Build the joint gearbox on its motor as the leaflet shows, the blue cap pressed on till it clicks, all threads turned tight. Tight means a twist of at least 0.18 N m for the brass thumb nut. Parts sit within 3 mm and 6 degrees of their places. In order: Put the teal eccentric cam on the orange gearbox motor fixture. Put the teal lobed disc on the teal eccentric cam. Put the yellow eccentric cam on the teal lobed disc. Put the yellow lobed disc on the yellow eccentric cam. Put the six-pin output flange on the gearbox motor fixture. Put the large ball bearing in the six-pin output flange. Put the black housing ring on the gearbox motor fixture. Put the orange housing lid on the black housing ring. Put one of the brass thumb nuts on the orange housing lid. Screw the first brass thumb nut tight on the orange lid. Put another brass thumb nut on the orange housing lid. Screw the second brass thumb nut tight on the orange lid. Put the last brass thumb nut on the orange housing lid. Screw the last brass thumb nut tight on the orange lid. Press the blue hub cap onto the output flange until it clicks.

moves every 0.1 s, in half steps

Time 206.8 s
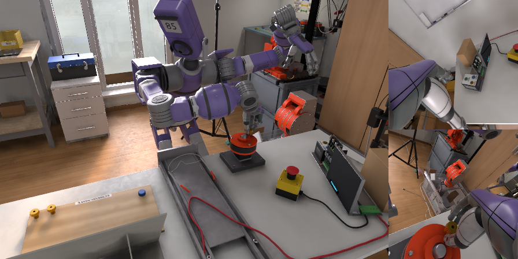C530 R550641490500600501551499586027t515526624i524567625m506567625r490540566e469605462 L602591527500600500431500572096t515512623i521394624m504394625r487393622e607594594

R500500500498500501500t500505500i500495500m500495500
R499500498498570501500t500499500i499500500m500495500
R499500498500604500500t500504499i499498500m500499500e420460478
R499500498499606498500t502508498i499494499m500497499r500500499e433434489
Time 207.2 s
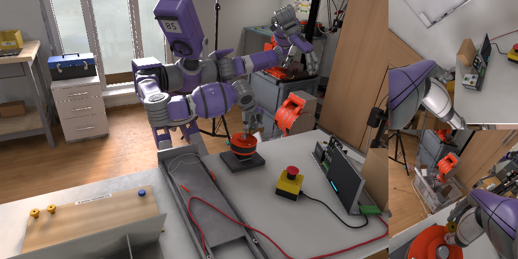C530 R550641490499600500574501567022t514527625i523564626m506564626r490540566e463602461 L602591527500600500431500573096t515512623i521394624m504394625r487393622e607595594

R499500498499600498500t502513497i499492498m500494497r500500497
R498500501500596497500t502513497i499492497e472430506
R498500501502594499500r500500497
R498500501500596500500r500500497e514486505
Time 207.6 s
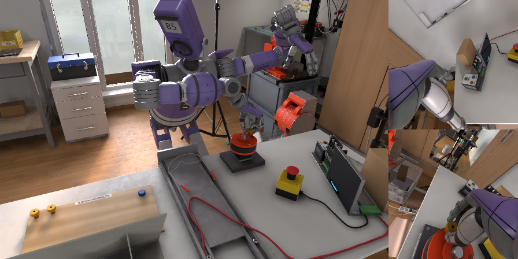C530 R550641490499600500600501505019t514530624i524563626m506564625r490540563e456588461 L602591527500600500431500572096t515512623i521394624m504394625r487393622e607595593

R500500500499604498500e545518506
R500500500499616498500t502511497i498491498m500493497r500500497
R500500500499624498500
R503500500497628500500t502511497r500501497e602462547
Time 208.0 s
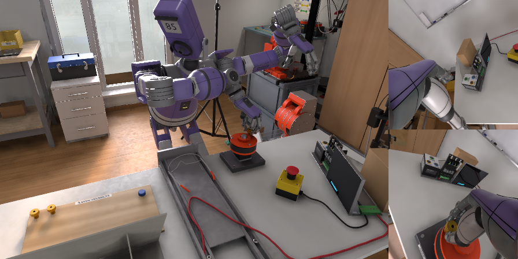C530 R550641490499600501573501432019t514530624i524563626m507564625r490541559e469588464 L602591527500600500431500572096t515512623i521394624m504394625r487393622e607595593

R502500499497626500500
R500500500497618500500t502508498i499495498m500496499e595482558
R500500500497588500500t501503500i500499500m500499500r500499501
R500498500498538501500t501500500i500501500m500501500
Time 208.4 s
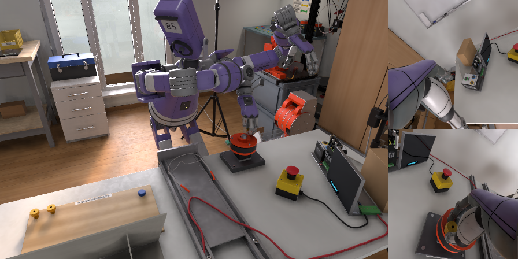C530 R550641490500600501504501400020t514528624i524563626m507563625r490541557e486584474 L602591527500600500431500572096t515512623i521394624m504394625r487393622e607595593

R500498500498464501500t500499500i500502500m500502500
R500500500500406500500t500499500i500503500m500503500r500500501
R499500498500378500500t500498500i500503500m500503500e403504446
R499500498500374500500t500497500i500504500m500503500
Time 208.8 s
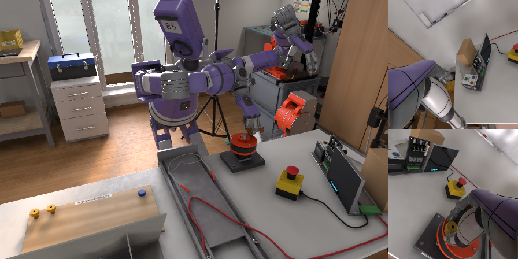C530 R550641490499600501551501414025t514527625i524566626m507567625r490541559e476585468 L602591527500600500431500573096t515512623i521394624m504394625r487393622e607594593

R498500501500376500500
R498502501502380499500t500499500i500503500r500500502e412528467
R500500500500392497500t501500500i500501500r500500504
R502498499500402497500r500500505
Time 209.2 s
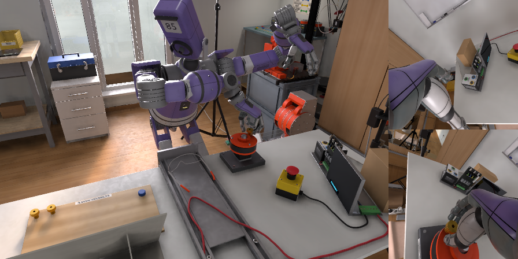C530 R550642490499600500598501480030t514524625i524570626m507568625r490540561e459590461 L602591527500600500431500573096t515512623i521394624m504394625r487393622e607595593

R502498499502404499500r500500504
R500498497502406499500r500500503
R502500499502406499500e520566497
R502500499500400500500
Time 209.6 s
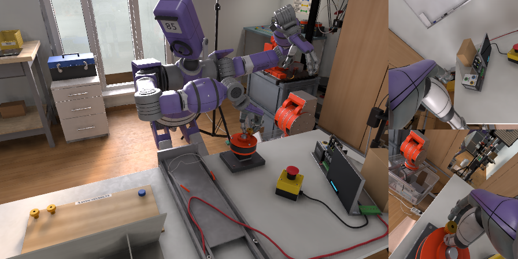C530 R550641490500600499589500546029t515525625i524570626m507568625r490540565e458600460 L602591527500600500431500573096t515512623i521394624m504394625r487393622e607595593

R502502499501390502500t500502500i500498500m500499500r500500501
R501500502500402500500t500506500i500493500m500495500
R500500503502430499500
R500500500500492500500t500506500i500493500m500494500
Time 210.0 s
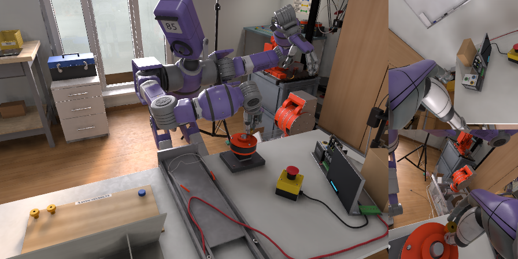C530 R550641490501600501543499590022t515528625i524564626m507565626r490540566e471608463 L602591527500600500431500572096t515512623i521394624m504394625r487393622e607595593

R500502500498564501500t500502499i500497499m500499499e449484484
R499500498498604501500t500507498i499496499m499498499r500500499
R499500498500608500500t502512497i499494498m499495498r500500497e429446484
R500500500502602499500t503514496i498492497m499493497
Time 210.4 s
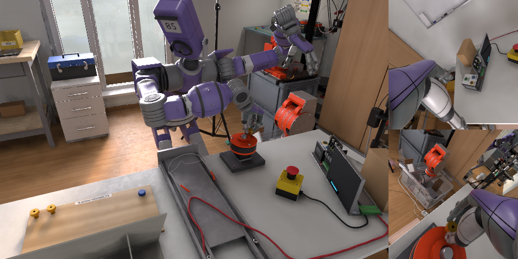C530 R550641490499600500585501553020t514529624i524563626m506564625r490540565e460602460 L602591527500600500431500572096t515512623i521394624m504394625r487393622e607595593

R500500500499598498500r500500497
R500500500499594498500i498492497m500493497r500500497e494466505
R500500500502596499500
R500500500502604499500i499491498r500500497
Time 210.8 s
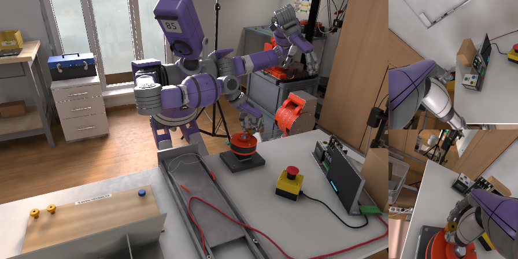C530 R550642490499600500599501487018t515530624i524563625m506563625r490540561e458593460 L602591527500600500431500573096t515512623i521394624m504394625r487393622e607594594

R500500500500610500500
R500498500500616500500t501513497m500494498r500501497
R502498499500624500500e601468546
R502500499498626501500
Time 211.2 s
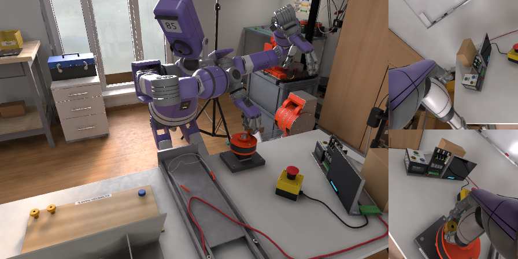C530 R550642490500600501558501418018t514529625i525562626m506563625r490541558e473587466 L602591527500600500431500572096t515512623i521394624m504394625r487393622e607594594

R500500500498616501500t501510498i498494499m500496499r500500499
R498500501498588501500t501504499i500499500m500499500r500500501e569498543
R498500501498556501500t501500500i500502500m500501500e540484532
R500500500498524501500t501499500i500502500m500502500
